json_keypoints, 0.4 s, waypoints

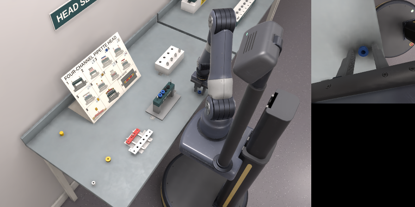R 246 -219 17, 0 0 -100, -100 0 0, 38. Base. Camera -111 793 1262, 33 -51 -79, -84 -55 1
{"arm": {"points": [246.5, -219.3, 136.8, 274.9, -219.3, 16.7, 217.3, -219.5, 16.9]}, "base": [0.0, 0.0, 0.000]}

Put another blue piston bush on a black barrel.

{"arm": {"points": [246.2, -218.9, 136.7, 255.9, -219.1, 16.7, 235.9, -219.2, 16.8]}}
